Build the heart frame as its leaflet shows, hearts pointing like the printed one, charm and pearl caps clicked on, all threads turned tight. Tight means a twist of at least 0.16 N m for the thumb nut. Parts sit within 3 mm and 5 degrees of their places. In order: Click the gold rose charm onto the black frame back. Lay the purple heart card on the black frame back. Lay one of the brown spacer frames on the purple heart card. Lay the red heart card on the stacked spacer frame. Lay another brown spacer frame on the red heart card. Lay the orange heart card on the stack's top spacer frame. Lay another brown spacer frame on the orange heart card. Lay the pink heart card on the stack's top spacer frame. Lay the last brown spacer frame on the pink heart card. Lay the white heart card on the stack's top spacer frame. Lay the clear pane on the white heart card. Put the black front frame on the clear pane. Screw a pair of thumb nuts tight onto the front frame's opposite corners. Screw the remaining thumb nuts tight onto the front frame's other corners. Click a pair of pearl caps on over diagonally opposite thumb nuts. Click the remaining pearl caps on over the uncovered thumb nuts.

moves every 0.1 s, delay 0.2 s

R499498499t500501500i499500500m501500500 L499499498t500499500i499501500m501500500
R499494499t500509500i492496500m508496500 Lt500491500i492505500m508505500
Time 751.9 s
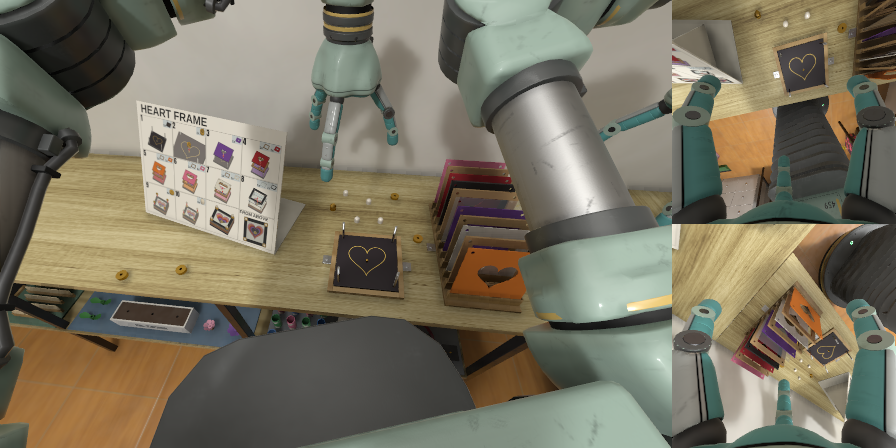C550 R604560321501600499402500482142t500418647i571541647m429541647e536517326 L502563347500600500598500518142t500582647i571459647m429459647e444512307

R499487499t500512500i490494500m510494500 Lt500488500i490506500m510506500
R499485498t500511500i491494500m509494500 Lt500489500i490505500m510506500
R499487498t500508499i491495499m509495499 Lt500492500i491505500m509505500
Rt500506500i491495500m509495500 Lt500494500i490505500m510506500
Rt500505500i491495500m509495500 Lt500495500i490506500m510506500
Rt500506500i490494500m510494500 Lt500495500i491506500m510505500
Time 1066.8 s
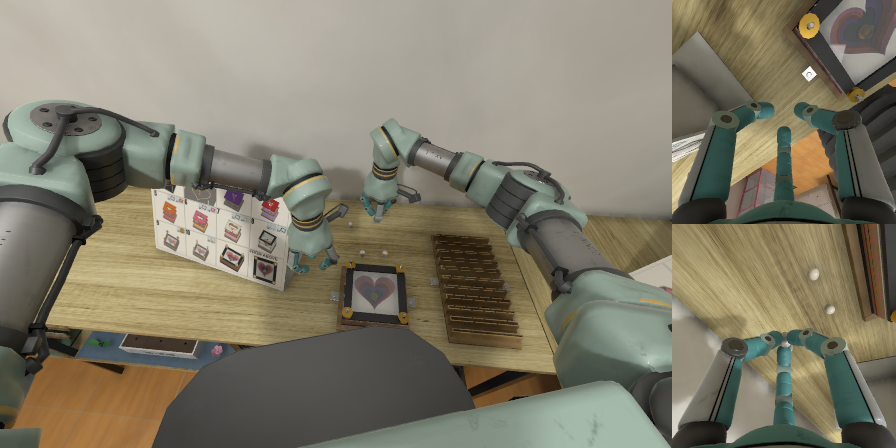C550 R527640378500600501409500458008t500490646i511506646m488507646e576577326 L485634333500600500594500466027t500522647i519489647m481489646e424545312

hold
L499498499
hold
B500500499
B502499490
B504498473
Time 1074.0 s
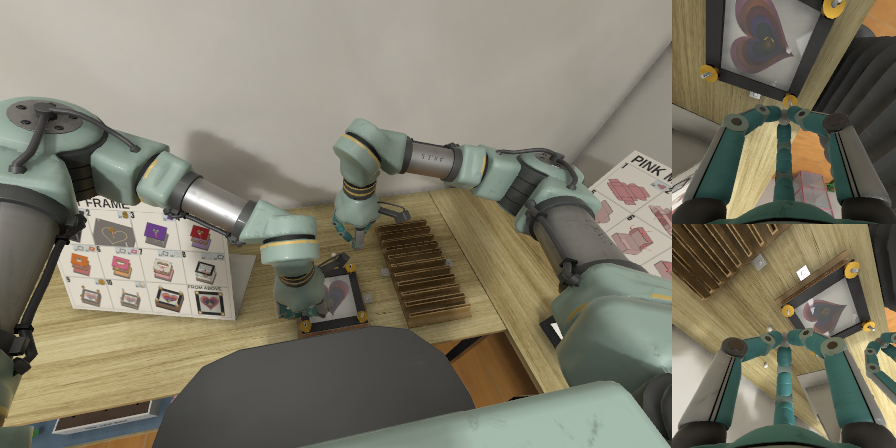C550 R509624341500600500420500440008t500490646i511506646m489507646e577571328 L482634305500600500587500451010t500513646i511494647m487493646e420543312

hold
hold
hold
hold
hold
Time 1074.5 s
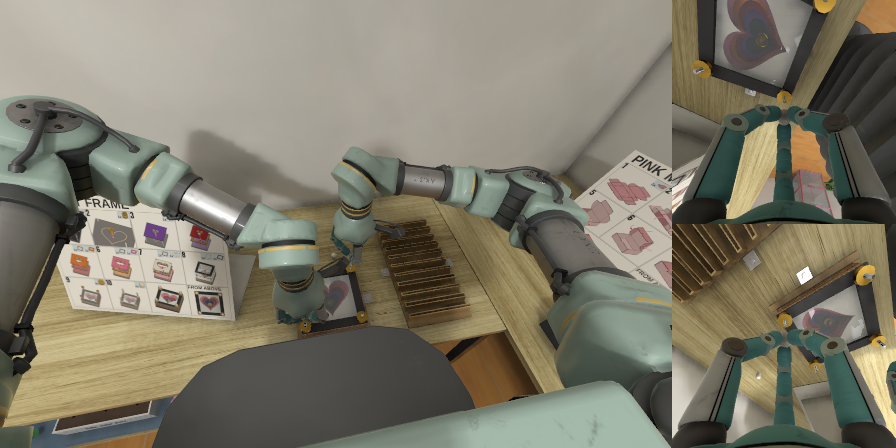C550 R508634340500600500422500438008t500490646i511506646m489507646e577578326 L482634303500600500587500451010t500513646i511494647m487493646e421543312

hold
L500500499
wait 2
R500510499 L500512498
R500521499501500499500 L500523499
R500525499 L499527498
R499522499e497509498 L499522499
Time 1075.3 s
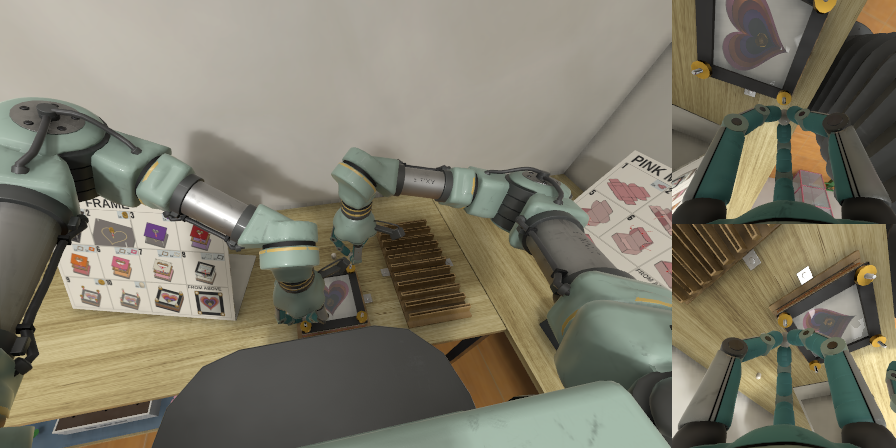C550 R508635340500600500422500438008t500490646i511506646m489507646e577578326 L482635303500600500587500451010t500513646i511494647m487493646e421543312

R499516500e498505499 L499516499
R499512499 L500512499501500499500
L500508499
R500504498
hold
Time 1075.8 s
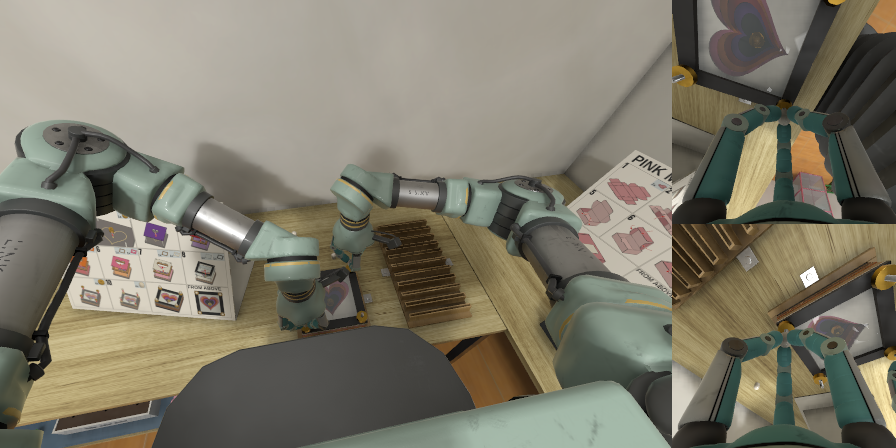C550 R508642340501600501422501438008t500489646i511506646m489507646e576582325 L482643303500600500587500451010t500513646i511494647m487493646e422550312

hold
L500499499
hold
R500501498
R500494498
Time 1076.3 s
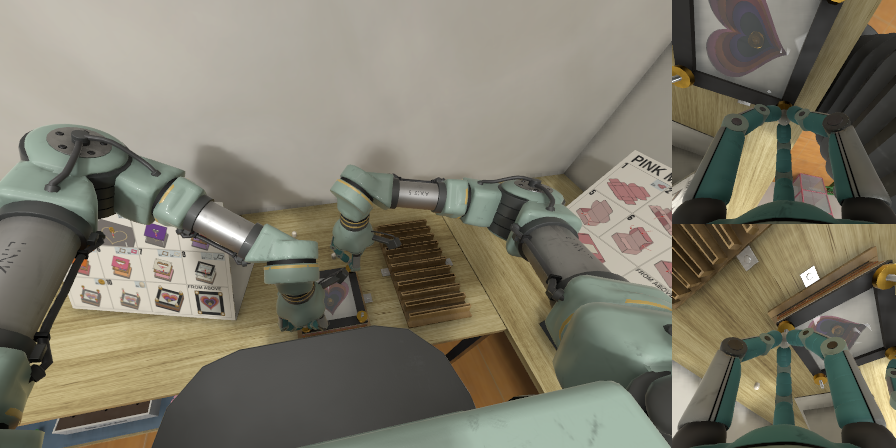C550 R508643340501600501422501438008t500489646i511506646m488507645e576582325 L482644303500600500587500451010t500513646i511494647m487492646e422551312

R500485498
R500476498
R500471499
R500476499
hold
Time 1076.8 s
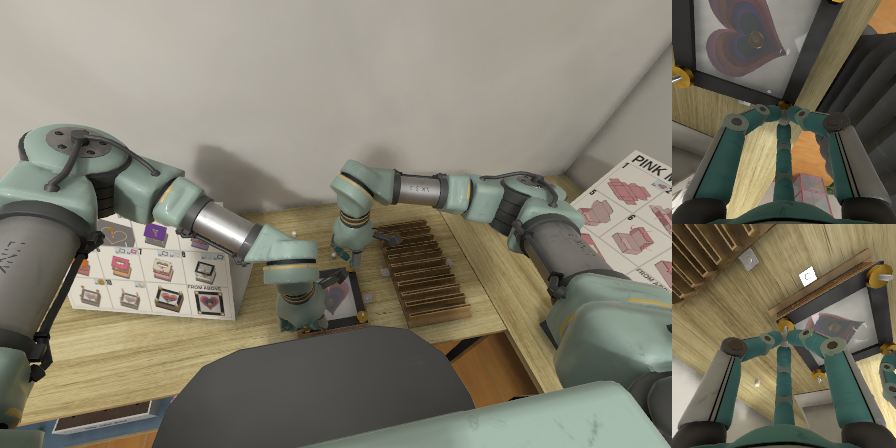C550 R508639340501600500422501438008t500489646i511506646m489507645e576580325 L482644303500600500587500451010t500513646i511494647m487493646e422551312

hold
Ri491497495m507497497
hold
hold
R500509498
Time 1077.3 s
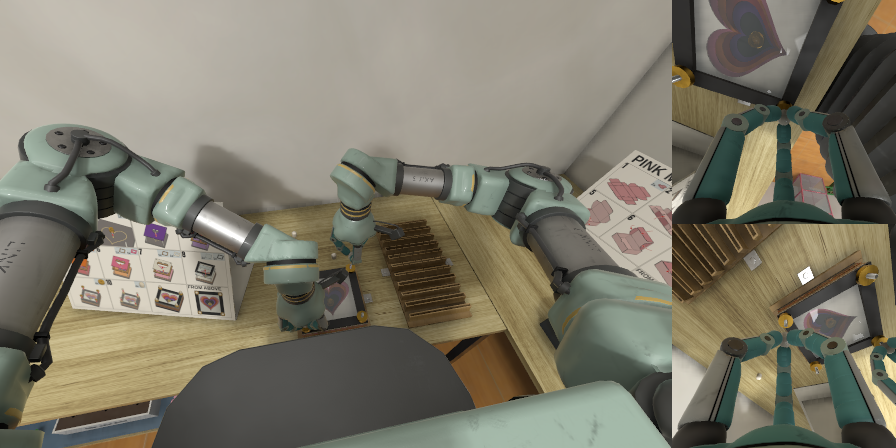C550 R508634340501600500422501438008t500489646i511506646m488507646e577576326 L482644303500600500587500451010t500513646i511494647m487492646e422551312

R500518498499500500500i493496496 Lt499495498i492504495m508506496
R500523498
R500520499
R500515499
R500512499
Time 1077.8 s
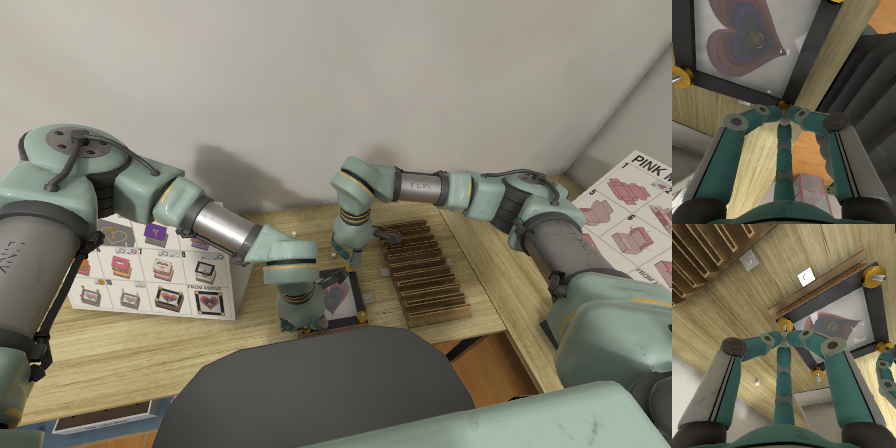C550 R508639340501600499422501438008t500489646i510506646m488507646e576579325 L482644303500600500587500451010t500513646i510494646m487493646e422551312

hold
hold
hold
hold
R500499499
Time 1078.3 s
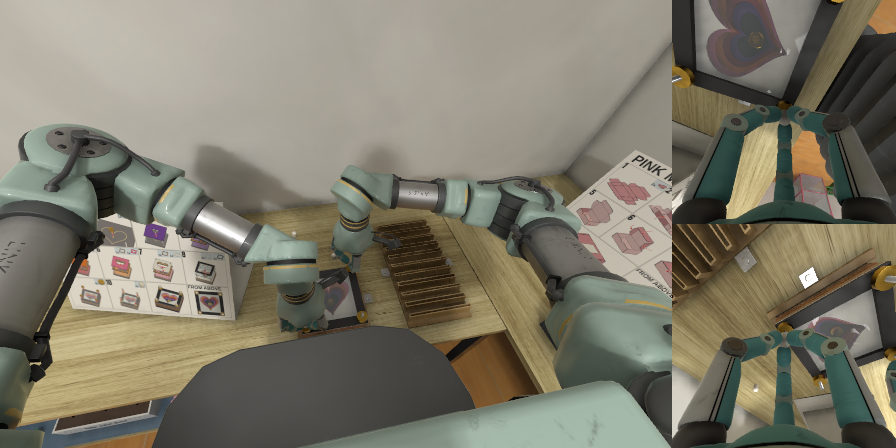C550 R508643340501600499422500438008t500489646i510506646m488507646e576582324 L482644303500600500587500451010t500513646i510494646m487493646e422551312

hold
Lt499495497i494504496m509504495
R500499499
hold
R500500499
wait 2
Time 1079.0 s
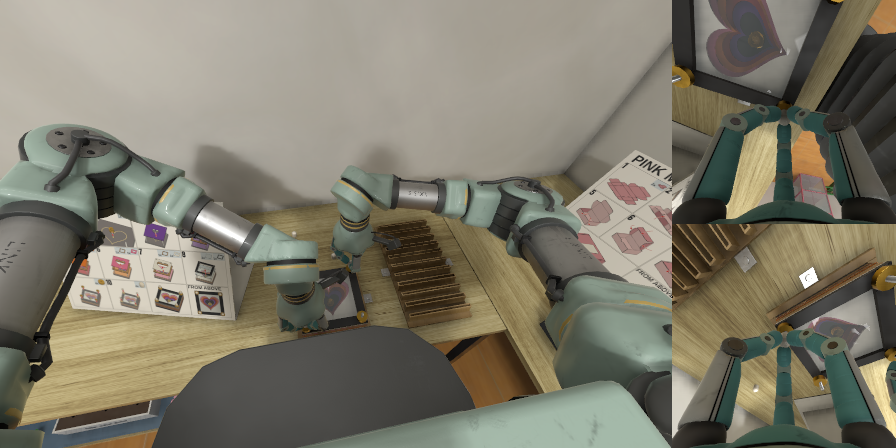C550 R508644340501600499422500438008t500489646i510506646m488507646e576582324 L482644303500600500587500451010t500513646i511494646m487493646e422551312

hold
hold
R500499500t500511495i487492492m514492492 L500500499t499490496i487508493m515508492
R500500500t500517490i479488485m522488485 L500501499t499483491i479513486m523513485
R500501499t500519488i476486482m524486482 L500502499t499481489i476514483m525514482
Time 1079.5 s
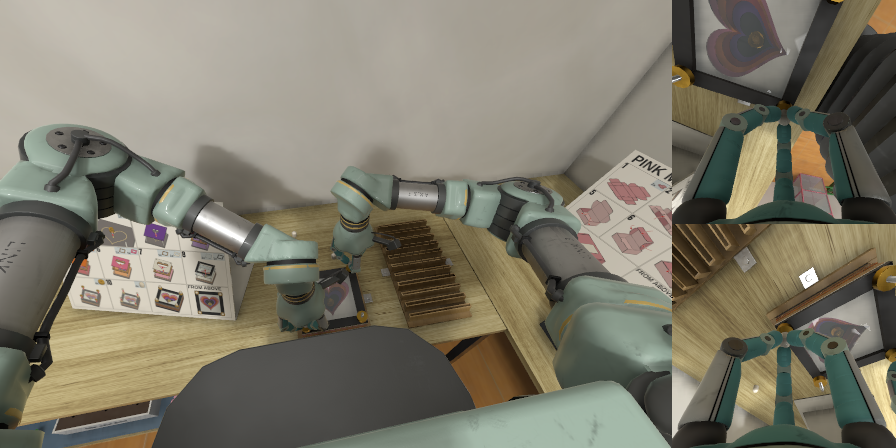C550 R508644340501600499422500438008t500489646i511506646m488507646e576582324 L482644303500600500587500451010t500513646i511494646m487493646e422551312

R500503499t500518489 L500503499t499481489m525514482
R500504499 L500504499t499482489
R500505499i476487482 L500506499t499482489
R500507499 L500507499t499482490
R500508499 L500508499
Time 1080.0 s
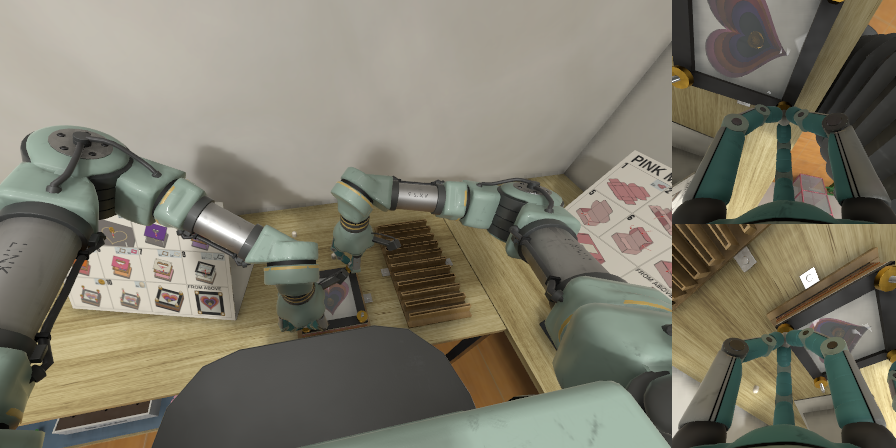C550 R508644340501600500422501438006t500491645i510505645m490506645e576583325 L482645303501600501587500451008t500511645i510495646m488493645e422552313

L500508499
Lt500482489i476514482m524515483
hold
hold
R500504499t500509495i487493493m512493493 L500504499t500491495i487508492m513508492
R500501499t500499500i499500500m501500500 L500501499t500500501i500500501m501500500
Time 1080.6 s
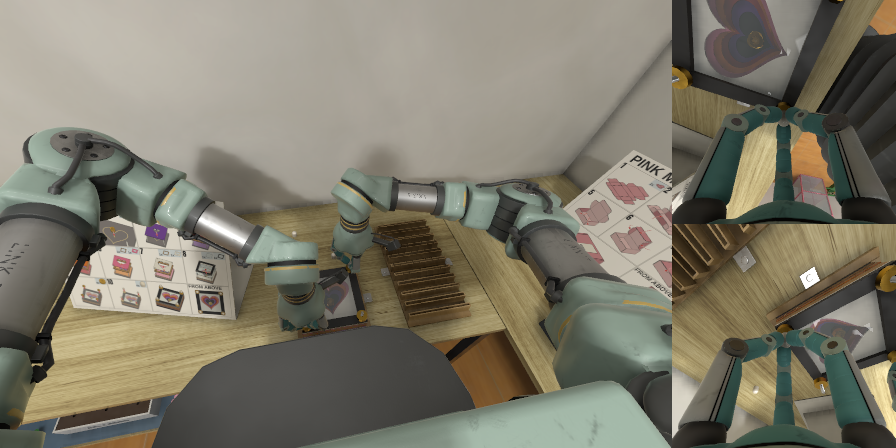C550 R508645341501600500422501438006t500491645i511505645m490506645e576583325 L482645304501600501587500451008t500511645i509494645m488492645e422552313

R500499499t500499500i501501500m499501500 L500499499t500502500i501500500m499500500
R500496500500498500500t500498500i502501500m498501500 L499496499t500503500i502499500m499499500
R497487504500485500500t500497500i502501500m497501500 L499489499t500503500i503499500m498499500
R493478510500470500500t500491500i506504500m493504500 L499480499t500507500i507496500m495497500
R484482522500458501500t500491501i507504500m494503501 L500470498m495497500
R475493534500452501500t500493501i505504501 L500465498500500501500t500505501m497499501
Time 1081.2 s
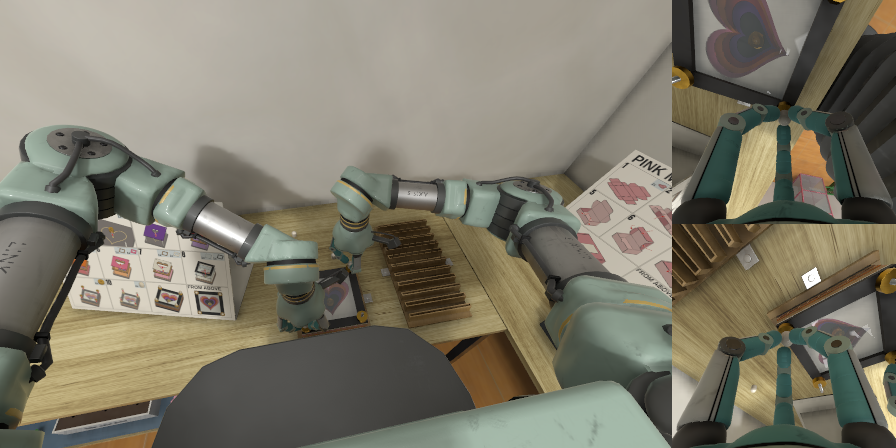C550 R508643341501600499426500433014t500487646i515508646m487508645e576582324 L482644303501600500587500451016t500515646i513493646m485491646e421551312

R470509542500450501500i502502501m498501501 L500471498t500503501i503499501
R470518544501452501500t500498500
R478517532501464501500t500499500
R487510519
hold
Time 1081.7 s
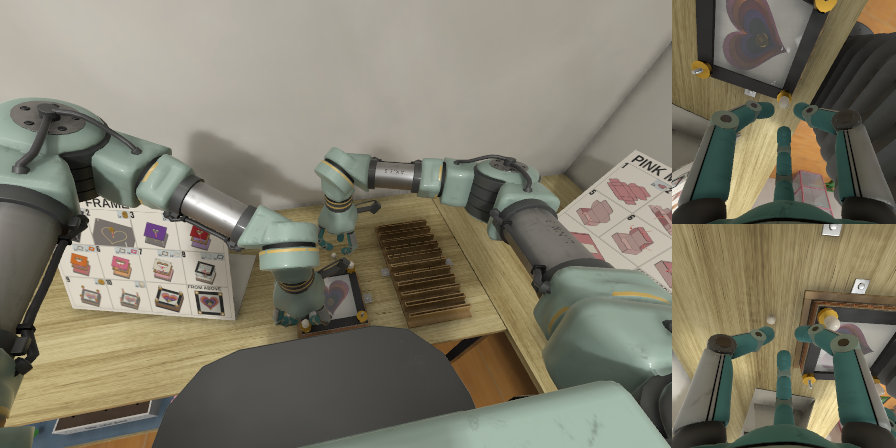C550 R499644354500600499478499402028t500479646i520511647m481511646e565575329 L482634303500600500587500451028t500522646i519489647m481489647e421543312

R499500501501496500500
hold
hold
hold
R500514499
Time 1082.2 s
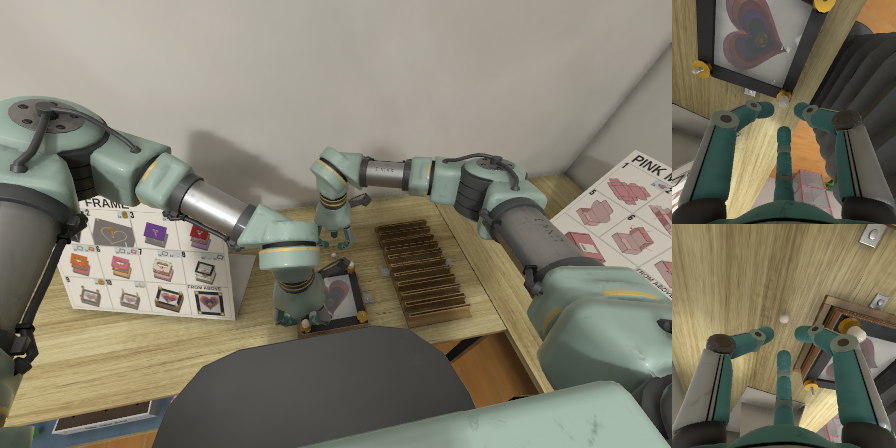C550 R497646357500600500492500400028t500478646i520511647m481511646e561575330 L482634303500600500587500451028t500522646i519489647m481489647e421543312

R500527499
R501538499500501500500
R501538500
R500532499
R500523499
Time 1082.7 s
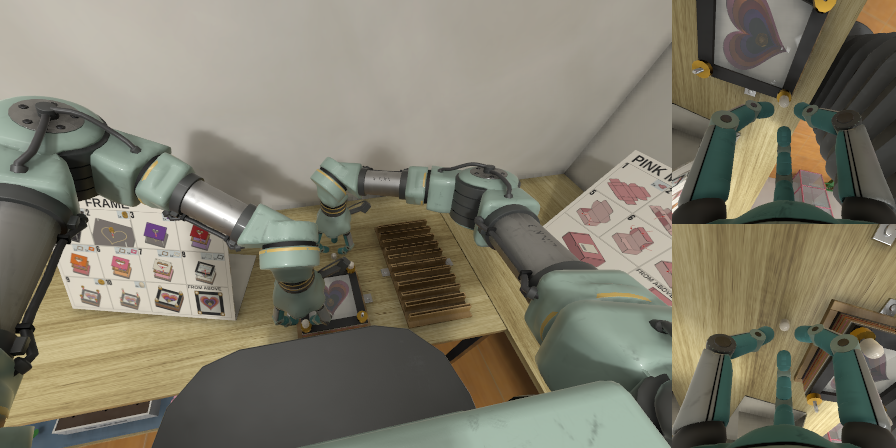C550 R497654357500600500492500400028t500478646i520511647m481511646e560578329 L482634303500600500587500451028t500522646i519489647m481489647e421543312

R500514499
hold
hold
hold
hold
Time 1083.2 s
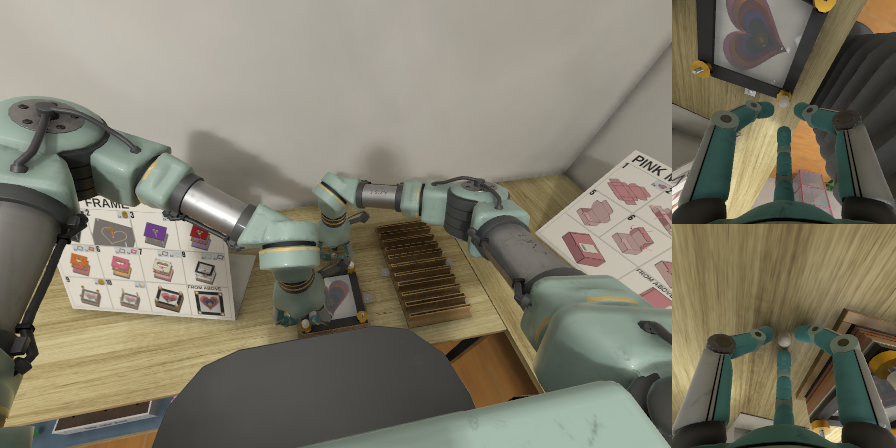C550 R497662357500600500491500400028t500478646i520511647m481511646e558584327 L482634303500600500587500451028t500522646i519489647m481489647e421543312

Rt500504500i496498500m503499500
Rt500505500m503498500
Ri496497500m503498500
Rt500505500i496497500m503498500
Rt500505500i496497500m503498500
Ri495498500m504498500
Rt500505500i495498500m504498500
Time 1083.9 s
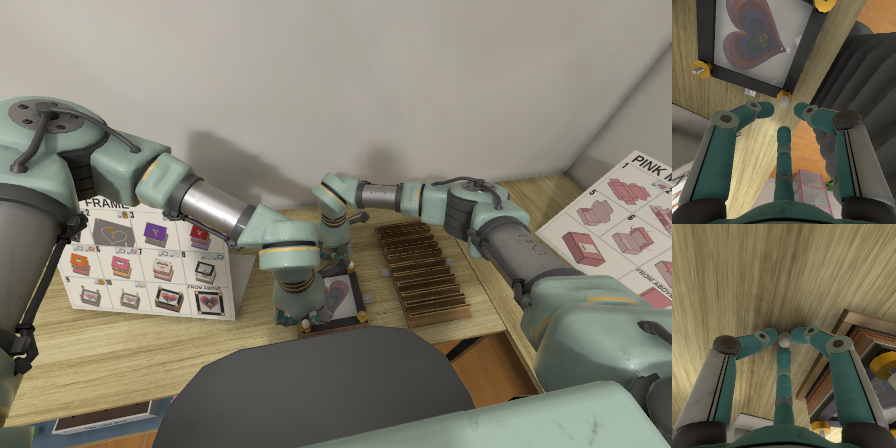C550 R497662358500600500491500400018t500484646i515509647m485509646e558584327 L482634303500600500587500451028t500522646i519489647m481489647e421543312

Rt500505500i495497500m504498500
Rt500501499i497498498m502499499
Rt500504497i493496495m506496496
Rt500506496i491495494m509495495
Rm508496496
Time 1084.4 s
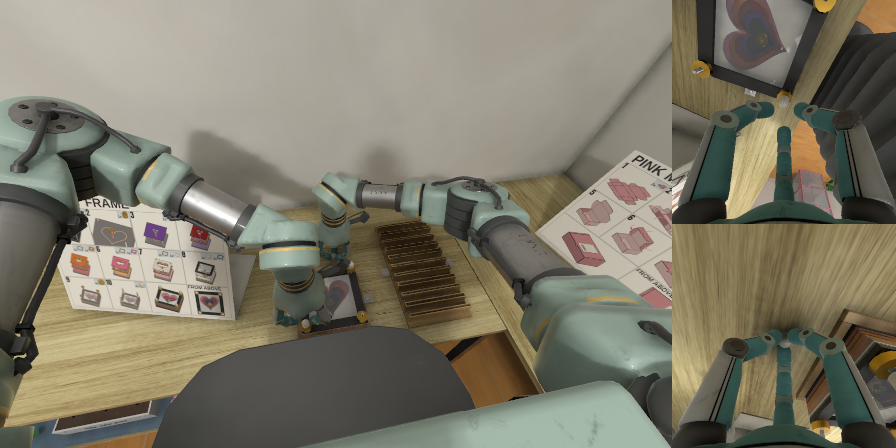C550 R497662358500600500491500400010t500488647i512507648m487507647e558584327 L482634303500600500587500451028t500522646i519489647m481489647e421543312

Ri492496496
hold
hold
R500480499 L500499499500506500500
R500462499 L500499499500510500500
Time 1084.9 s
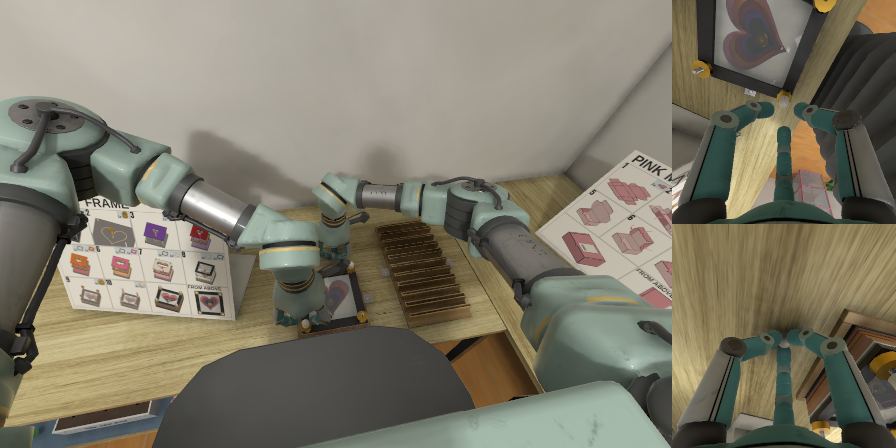C550 R497662358500600500491500400009t500489646i511506646m488507646e558584327 L482634303500600500587500451028t500522646i519489647m481489647e421543312

R500446499 L500498499500510500500
R500440498
R500438498
R500440498
R501456498
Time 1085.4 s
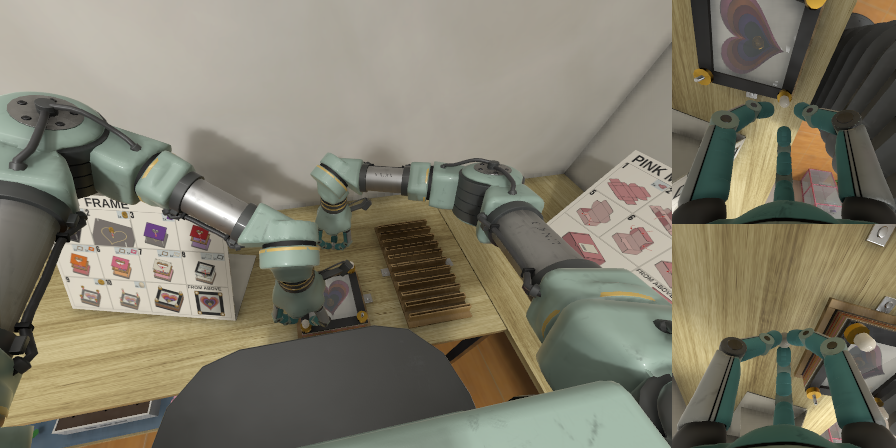C550 R497647358500600500491500400009t500489646i511506646m488507646e561576329 L482634303500600500582500443028t500522646i519489647m481489647e421542312

R500474498
R500489498
hold
hold
hold
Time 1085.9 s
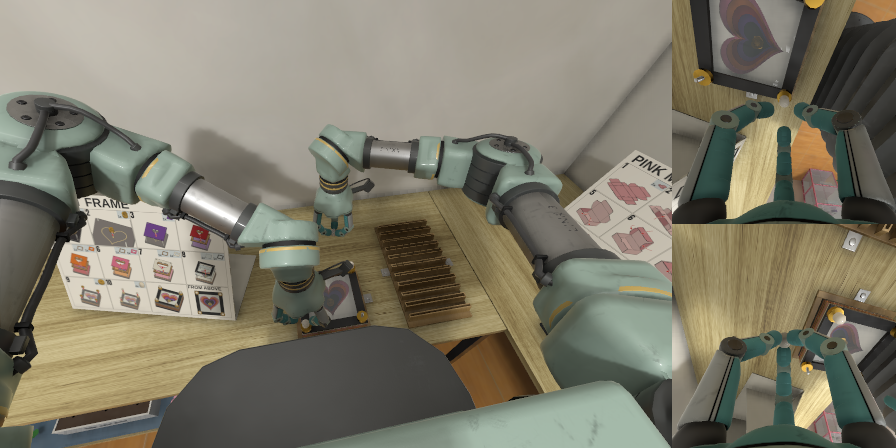C550 R497634358500600500491500400009t500489646i511506646m488507646e562567332 L482634303500600500582500443028t500522646i519489647m481489647e421542312

B500500499
B500500489
B500500472
B500500454
L501499499500501500500 B499499442
B499499438
B499499441
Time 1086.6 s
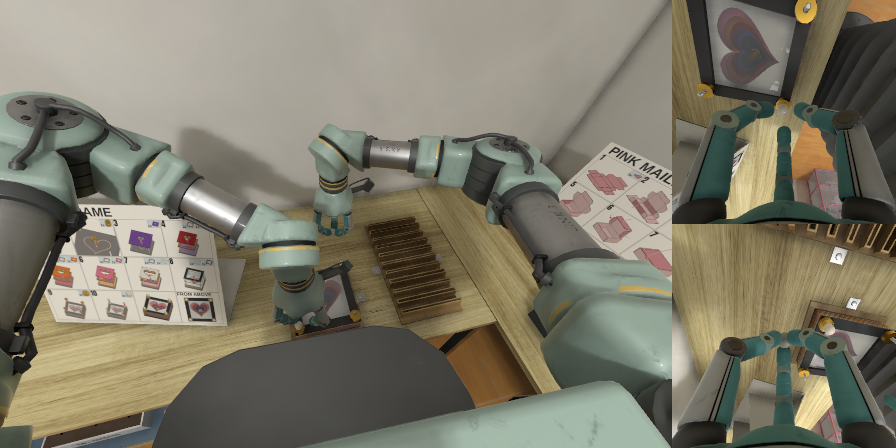C550 R497634357500600500491500400009t500489646i511506646m488507646e563567332 L483634303500600500582500443028t500522646i519489647m481489647e422542312

B500500452
B500500469
hold
hold
hold
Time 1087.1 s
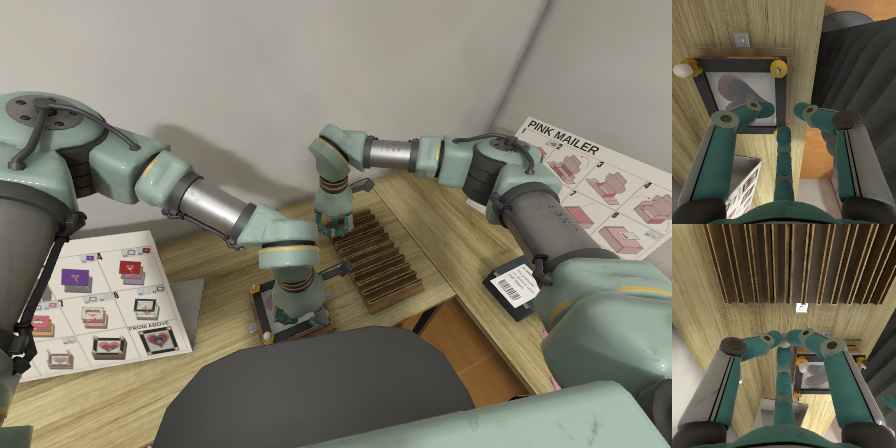C550 R497634358500600500491500400009t500489646i511506646m488507646e562567332 L482634303500600500581500442028t500522646i519489647m481489647e420542312

hold
hold
L487501516
L473503533
L458505549500499500500
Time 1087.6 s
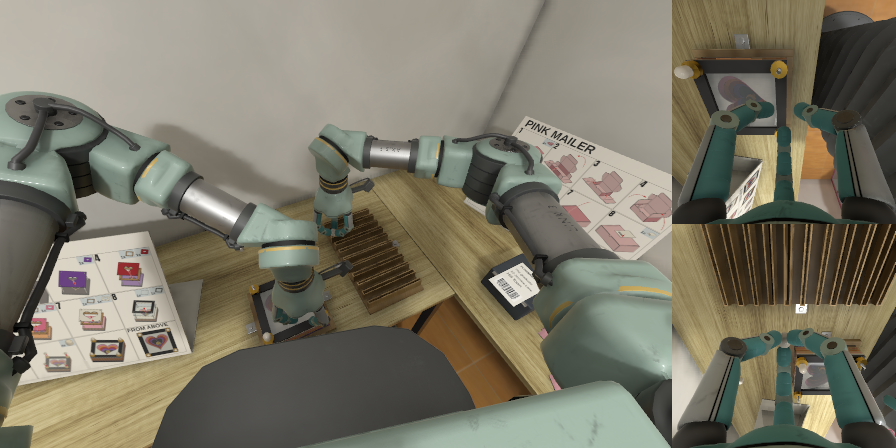C550 R497634357500600500491500400009t500489646i511506646m488507646e562567332 L482634303500600500581500442028t500522646i519489647m481489647e421542312

L451506554
L448506556
L447506556
L447506557
L447506557
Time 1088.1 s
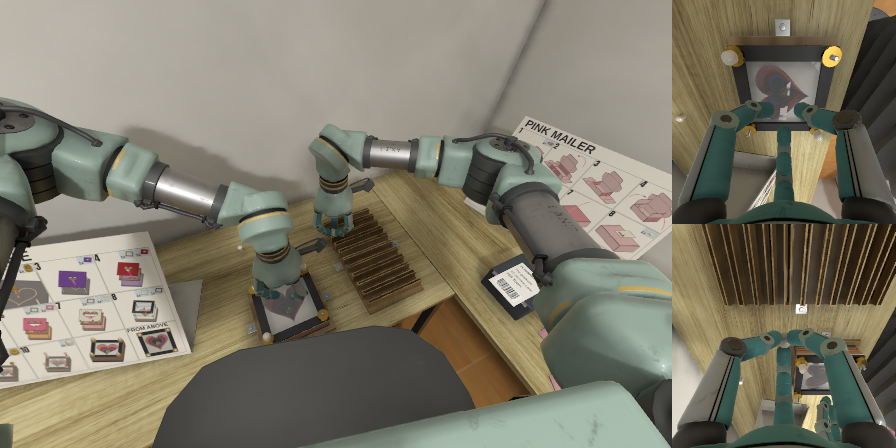C550 R497634358500600500491500400009t500489646i511506646m488507646e563567331 L469636319500600500582500442028t500522646i519489647m481489647e410541307

Ri493497496m508496495 L447507556
L447509556
L447511555
L448514555
L448516555
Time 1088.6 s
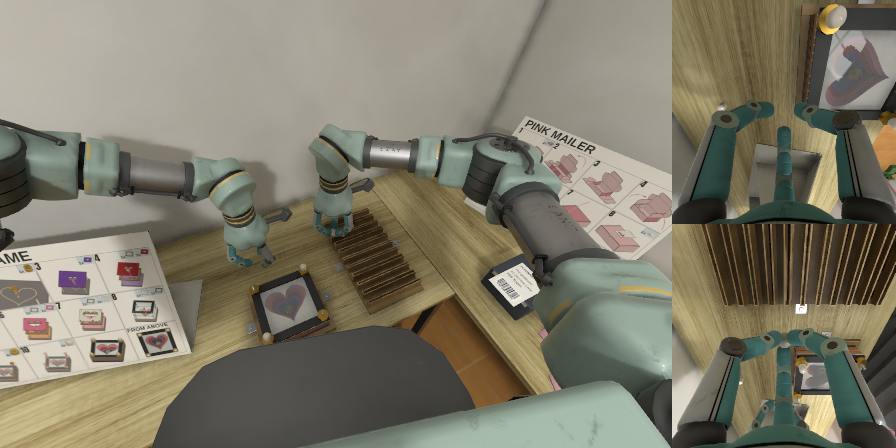C550 R497634357500600500491500400009t500489646i511506646m488507646e563567332 L449639341500600499582500443028t500522646i519489647m481489647e401543304

L452516552
L464512537
L480506521
hold
hold
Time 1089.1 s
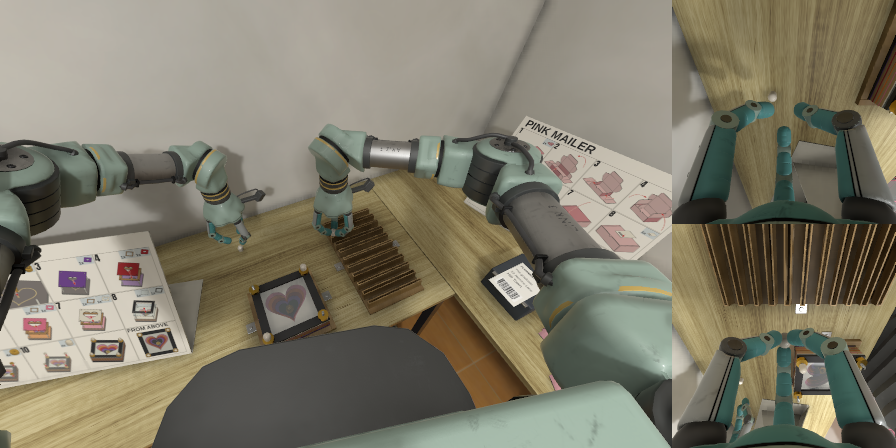C550 R497634357500600500491500400009t500489646i511506646m488507645e563567331 L430645362500600499582499443028t500522646i519489647m481489647e403553305

hold
hold
L500513499
L501527500
L501537499
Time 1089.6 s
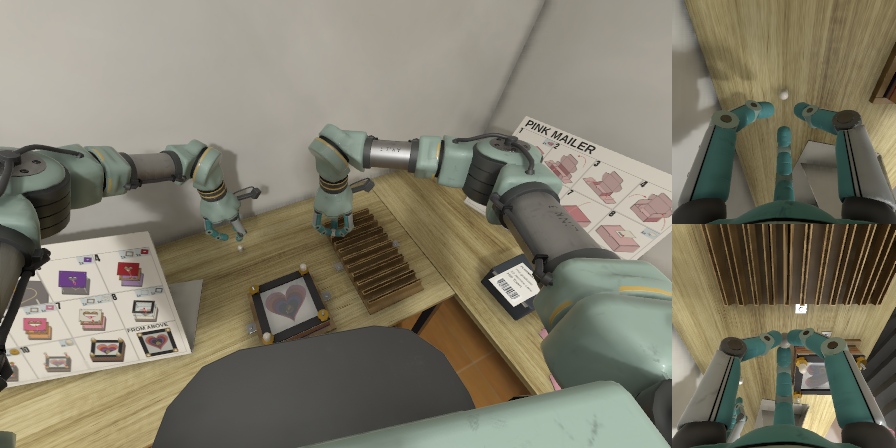C550 R497634357500600500491500400009t500489646i511506646m488507645e563567331 L428646364500600500582500442028t500522646i519489647m481489647e404554305

L501538499
L500531498
L501524498
L501514498
hold
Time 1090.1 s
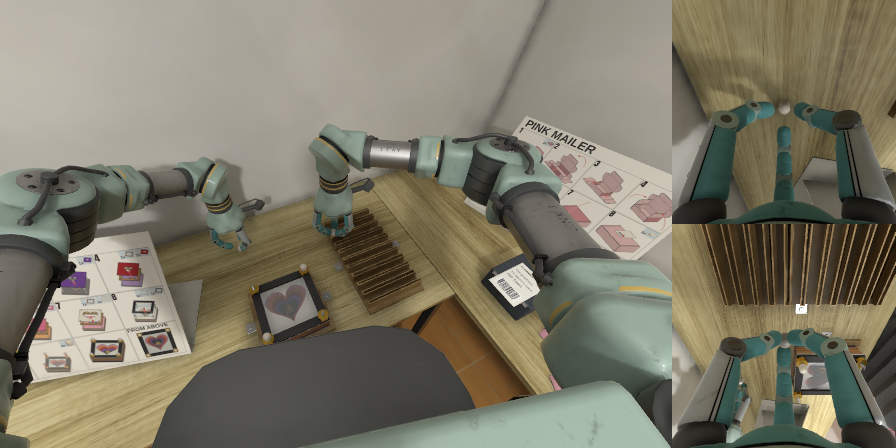C550 R497634357500600500491500400009t500489646i511506646m488507645e563567331 L428658364500600500582500443028t500522646i519489647m481489647e407563306

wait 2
L500498499
hold
Lt500496500i496502500m504502500
Lt500495500i495502500m505503500
Lt500495500i495503500m505503500
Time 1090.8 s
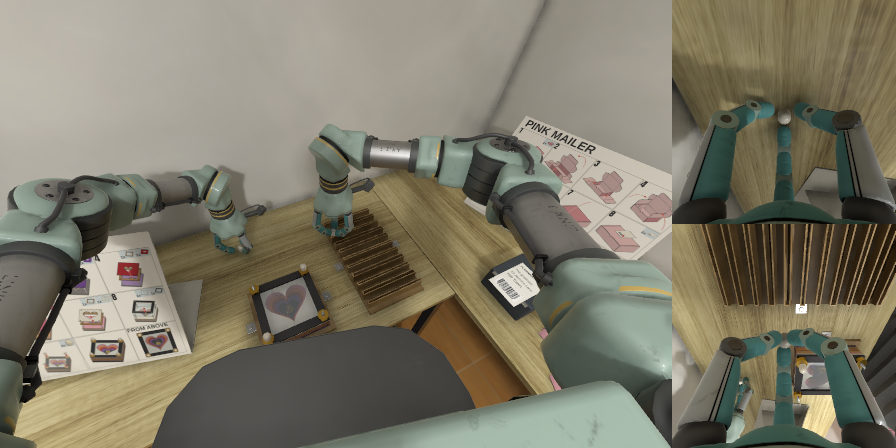C550 R497634357500600500491500400009t500489646i511506646m488507645e563567331 L428662364500600500582500442028t500522646i519489647m481489647e409566306

Lt500495500i495503500m505503500
Lt500495500i495503500m505503500
Lt500495500i495503499m505503499
Lt500499500i498501499m502501499
Lt500496497i494503496m506504496
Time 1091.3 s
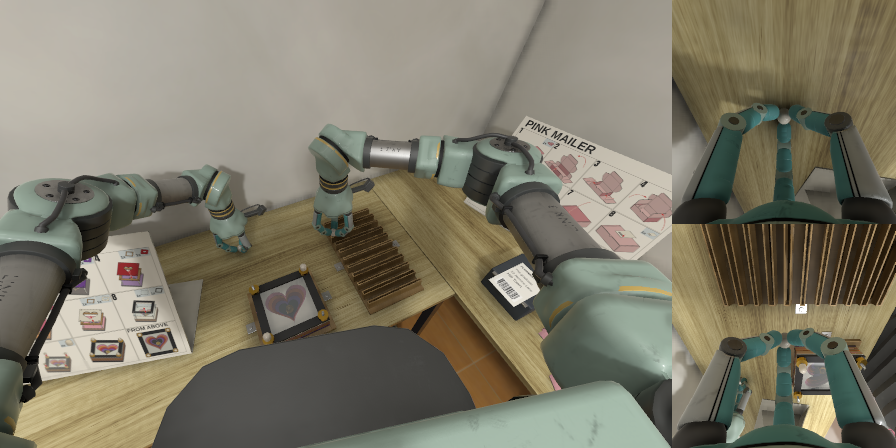C550 R497634357500600500491500400009t500489646i511506646m488507645e563567331 L428662364500600500582500442013t500515647i513493647m487493647e409566306

Lt500494496i491505494m510505494
Li491505495m509505495
hold
Ri493496497m507496497 Li492504496
hold
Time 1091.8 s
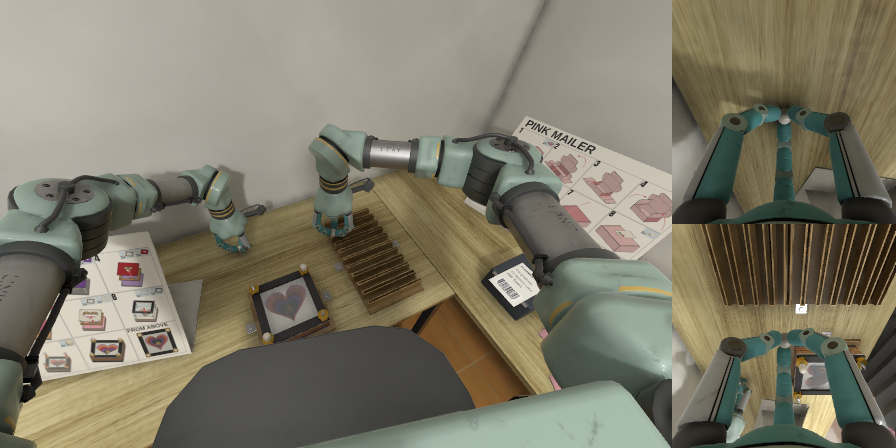C550 R497634357500600500491500400009t500489646i511506646m488507645e563567331 L428662364500600500582500443011t500514646i511494646m489494646e409566306

hold
hold
hold
L501498498
hold
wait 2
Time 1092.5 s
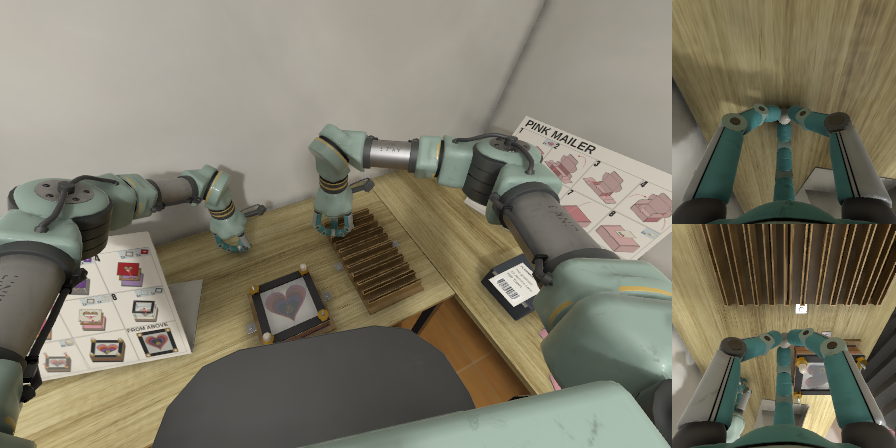C550 R497634357500600500491500400009t500489646i511506647m488507646e563567331 L428662364500600500582500442011t500514646i511494646m489494646e409566306

R498499480500497500500 L503478492500502500500
R496499461500493500500 L507459485500504500500
R494499444500491500500 L514446472500505500500
R493498437500489500500 L521447459500506500500
R493498436500489500500 L526455448500506500500
R493498436500489500500 L529462442500506500500
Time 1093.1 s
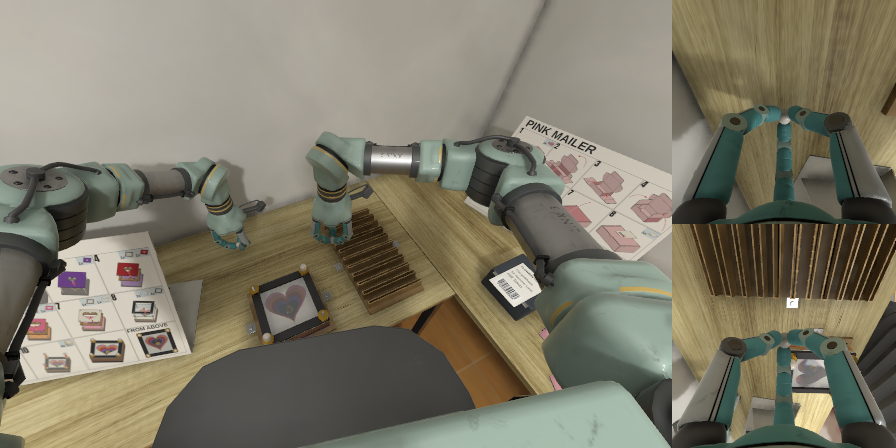C550 R496634349500600500496500400009t500489646i511506647m488507646e564567331 L430653361500600500580500440011t500514646i511494646m489494646e404558305

R493499436500489500500 L531470439499506500500
R493499436500489500500 L532474437499506500500
R493499435499489500500 L533477435499506500500i493505496
R494499439499490500500 L532478438499505500500
R495498454499492500500 L524483453
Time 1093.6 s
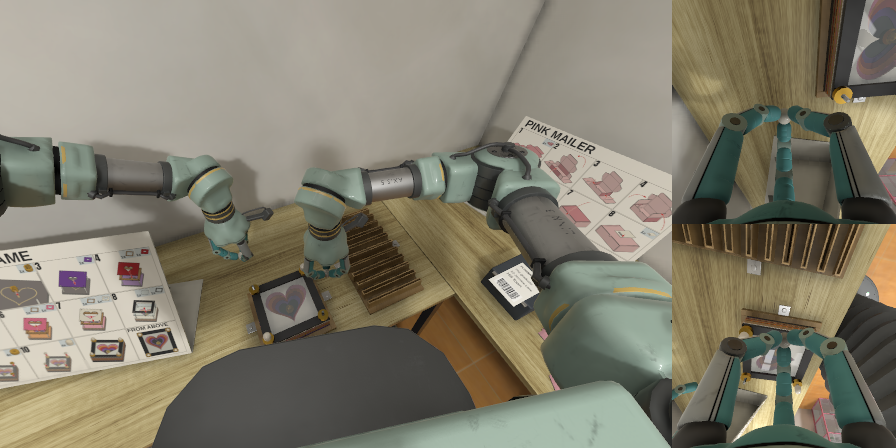C550 R493634325500600501511501401009t500489646i511506647m488507646e563569331 L440639341500600501575501434011t500514646i511494646m489494646e395543300

hold
hold
R501499496 L502498496500501499500
hold
hold
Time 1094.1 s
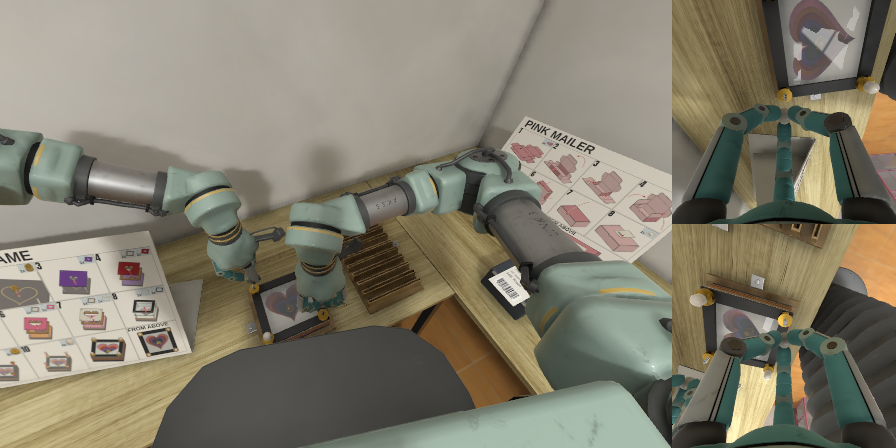C550 R491633310500600500520500402009t500489646i511506647m488507646e558571332 L448633325500600500572500431011t500514646i512494646m489494646e394538299

L501499498500500500500
hold
R500501499i492497496 L501501499
R500512500 L501512499
R500523500501500499500 L501522500
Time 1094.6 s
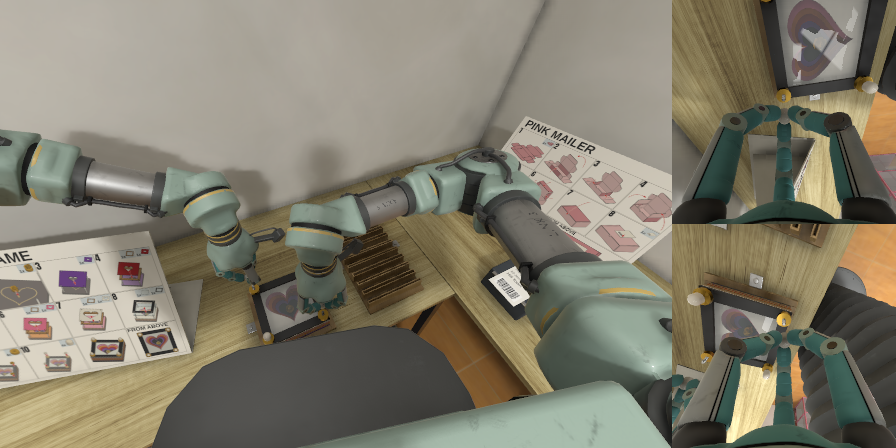C550 R491633309500600500520500402009t500489646i511506647m488507646e558571331 L449633325500600500572500430011t500514646i512494646m489494646e394538299

R500526500 L500526499t500494497i493504497m508506496
R500522499 L500521500
R501516499 L500516499
R500512499 L501512499
R501508498
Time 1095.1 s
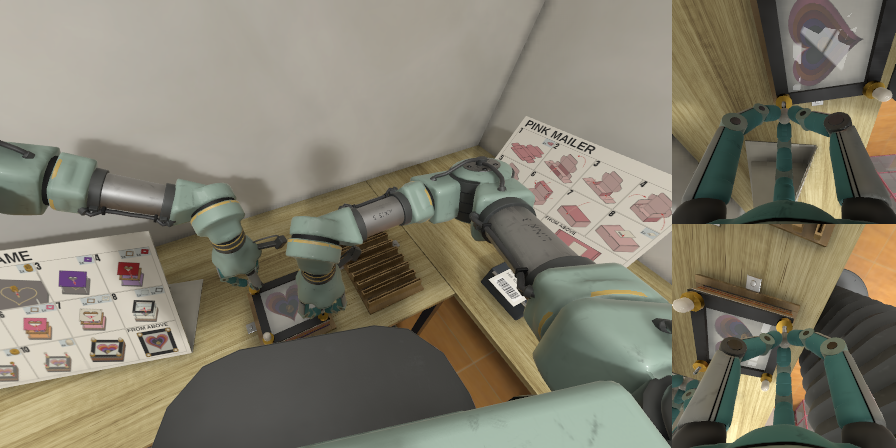C550 R491640309501600500520500402009t500489646i511507646m488507646e557575330 L449640325500600500572500430011t500514646i512494647m489494647e395543300

hold
L500501499
hold
hold
hold
